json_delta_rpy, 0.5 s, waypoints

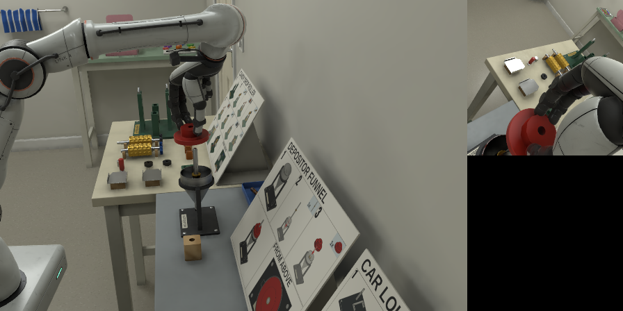R 528 236 272, 1 3 -100, -55 84 2, 40, tips 21 36 176, 34 97 178, 8 97 177, -14 61 79, -31 59 72. Base. Camera 607 -901 675, 2 92 -40, 100 -3 -2

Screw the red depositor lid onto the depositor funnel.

{"arm": {"position": {"x": 6.3, "y": -19.0, "z": -11.8}, "rotation": {"roll": -0.9, "pitch": 0.9, "yaw": 4.4}, "grip": 0.19, "thumb": {"thumb_x": 3.4, "thumb_y": 34.2, "thumb_z": -10.8}, "index": {"index_x": -2.2, "index_y": -19.2, "index_z": -5.2}, "middle": {"middle_x": -0.1, "middle_y": -15.4, "middle_z": -5.5}, "ring": {"ring_x": -0.2, "ring_y": 0.3, "ring_z": -0.4}, "little": {"little_x": 0.5, "little_y": 0.0, "little_z": 0.0}}}
